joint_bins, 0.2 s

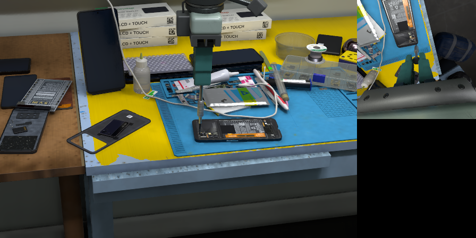R joints -7 70 -34 54 36 65 165, 644 -106 139, 0 0 -100, -14 -99 0, 15. Camera 412 -1023 584, 18 85 -49, 98 -20 1

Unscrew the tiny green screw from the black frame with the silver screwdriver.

128 130 128 127 128 127 129 21
